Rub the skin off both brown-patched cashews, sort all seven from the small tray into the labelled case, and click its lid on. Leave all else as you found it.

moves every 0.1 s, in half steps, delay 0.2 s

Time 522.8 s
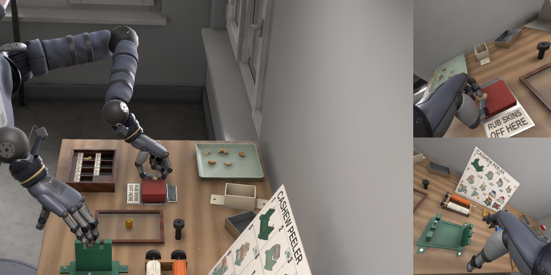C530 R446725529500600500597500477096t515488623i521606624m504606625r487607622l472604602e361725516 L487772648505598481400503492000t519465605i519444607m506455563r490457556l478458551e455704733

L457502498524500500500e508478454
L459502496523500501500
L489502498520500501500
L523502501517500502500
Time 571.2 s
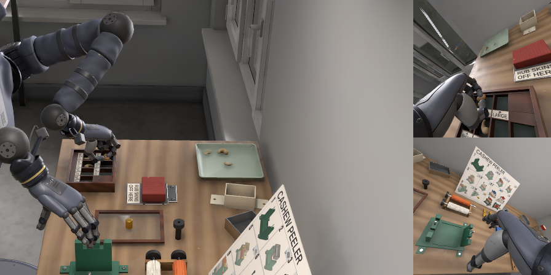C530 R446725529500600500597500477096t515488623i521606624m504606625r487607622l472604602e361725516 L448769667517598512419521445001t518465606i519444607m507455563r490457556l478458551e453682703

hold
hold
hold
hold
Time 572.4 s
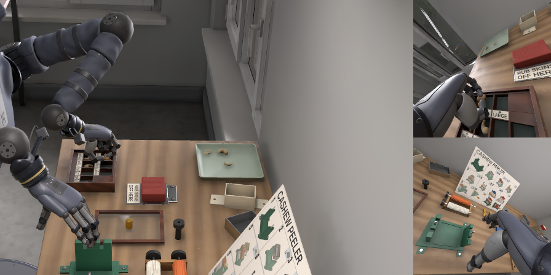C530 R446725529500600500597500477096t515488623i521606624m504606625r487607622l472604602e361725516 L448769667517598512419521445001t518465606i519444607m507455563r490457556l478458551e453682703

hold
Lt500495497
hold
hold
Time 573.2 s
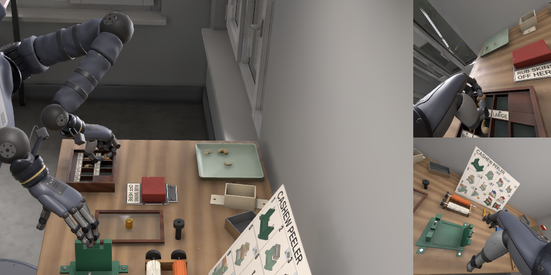C530 R446725529500600500597500477096t515488623i521606624m504606625r487607622l472604602e361725516 L448769667517598512419521445001t518465606i519444607m507455563r490457556l478458551e453682703

hold
hold
hold
hold
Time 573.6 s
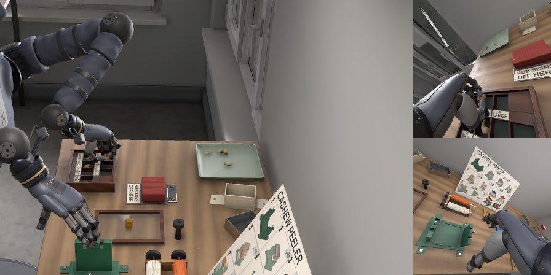C530 R446725529500600500597500477096t515488623i521606624m504606625r487607622l472604602e361725516 L448769667517598512419521445001t518465606i519444607m507455563r490457556l478458551e453682703

hold
hold
hold
hold
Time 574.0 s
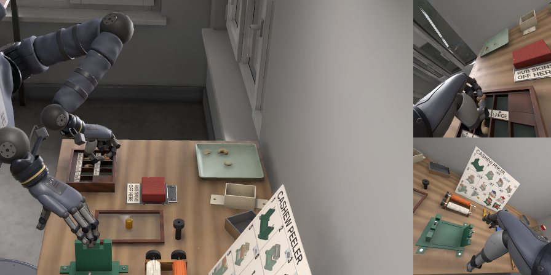C530 R446725529500600500597500477096t515488623i521606624m504606625r487607622l472604602e361725516 L448769667517598512419521445001t518465606i519444607m507455563r490457556l478458551e453682703

hold
hold
hold
hold
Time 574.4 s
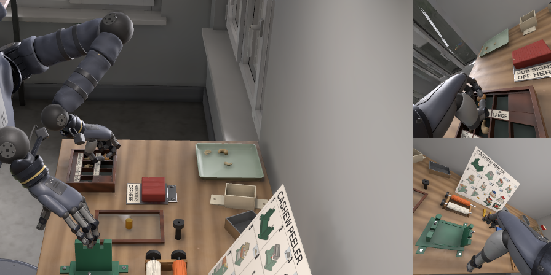C530 R446725529500600500597500477096t515488623i521606624m504606625r487607622l472604602e361725516 L448769667517598512419521445001t518465606i519444607m507455563r490457556l478458551e453682703

hold
hold
hold
hold
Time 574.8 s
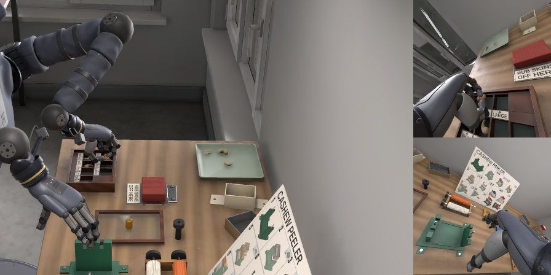C530 R446725529500600500597500477096t515488623i521606624m504606625r487607622l472604602e361725516 L448769667517598512419521445001t518465606i519444607m507455563r490457556l478458551e453682703

hold
hold
hold
hold
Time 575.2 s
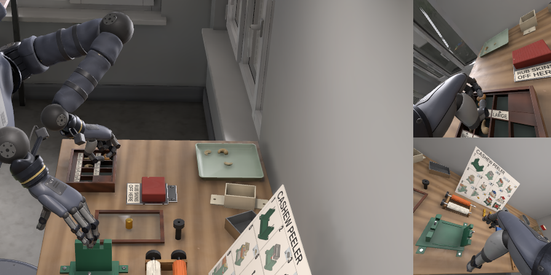C530 R446725529500600500597500477096t515488623i521606624m504606625r487607622l472604602e361725516 L448769667517598512419521445001t518465606i519444607m507455563r490457556l478458551e453682703

L500514500
L500526500
L500520500
hold
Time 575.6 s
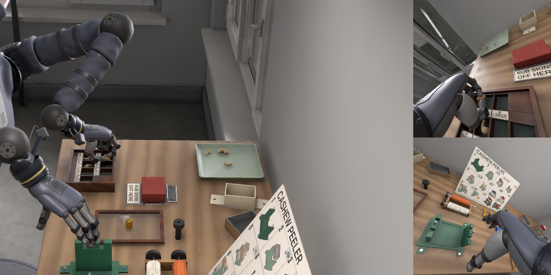C530 R446725529500600500597500477096t515488623i521606624m504606625r487607622l472604602e361725516 L448770667517598511419521445001t518465606i519444607m507455563r490457556l478458551e453683703

hold
hold
hold
hold
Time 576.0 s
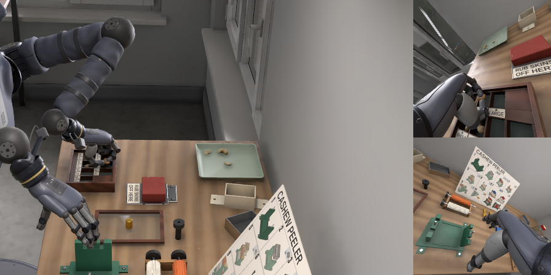C530 R446725529500600500597500477096t515488623i521606624m504606625r487607622l472604602e361725516 L448773667517598512419521445001t518465606i519444607m507455563r490457556l478458551e454685702

hold
L499500502
hold
hold
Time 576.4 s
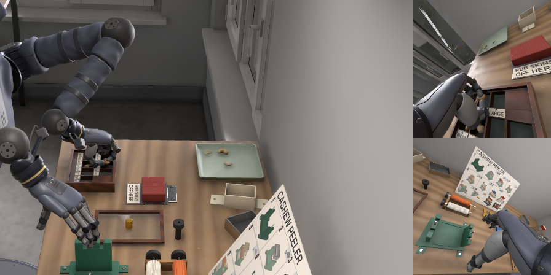C530 R446725529500600500597500477096t515488623i521606624m504606625r487607622l472604602e361725516 L448773667517598512419521445001t518465606i519444607m507455563r490457556l478458551e454685702

hold
hold
hold
hold
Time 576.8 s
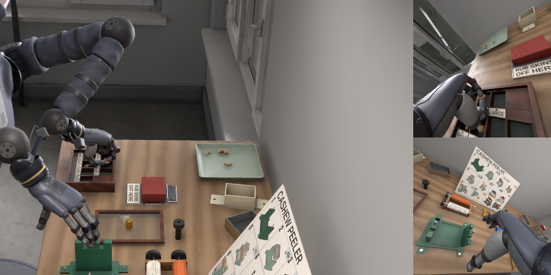C530 R446725529500600500597500477096t515488623i521606624m504606625r487607622l472604602e361725516 L448773668517598512419521445001t518465606i519444607m507455563r490457556l478458551e454685702

hold
hold
hold
hold
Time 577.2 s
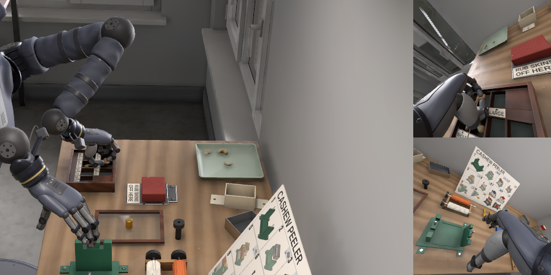C530 R446725529500600500597500477096t515488623i521606624m504606625r487607622l472604602e361725516 L448773668517598512419521445001t518465606i519444607m507455563r490457556l478458551e454685702

hold
Lt500498499i500503499
Lt501500500i500501500
Lt500502500i500499500
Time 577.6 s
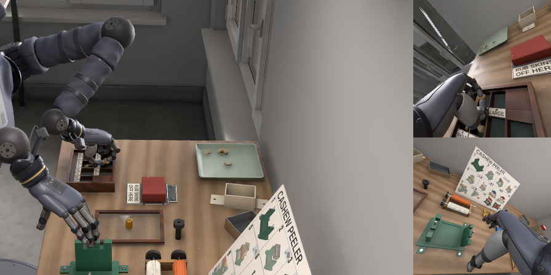C530 R446725529500600500597500477096t515488623i521606624m504606625r487607622l472604602e361725516 L448773668517598512419521445001t518465606i519444607m507455563r490457556l478458551e454685702

Lt500503501i500497499
Lt500504501i500496499
Lt499507500i499491500m500501503r500501502l500501501
Lt499504500m500500506r500503503l501502505
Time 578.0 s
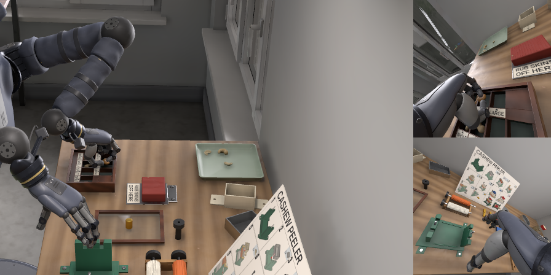C530 R446725529500600500597500477096t515488623i521606624m504606625r487607622l472604602e361725516 L448773668517598512419521445004t518467606i519443608m507455563r490457556l478458551e454685702

Lm500500506r500502506l500501504
Lt500499500m500500506r500501504l501502504
Lm500501505l501501504
L503488500500498500500m500501504r500500502l501501504
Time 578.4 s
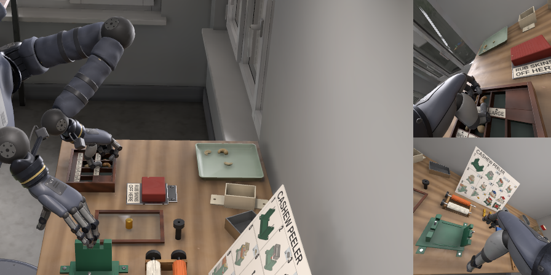C530 R446725529500600500597500477096t515488623i521606624m504606625r487607622l472604602e361725516 L448773668517598512419521445013t517473607i518434608m507456568r490460559l478460554e454685702

L506468500r500500502
L527458505499494502500r500500502
L565460514497488503500r500500502
L596474517497482503500r500500502e492486567
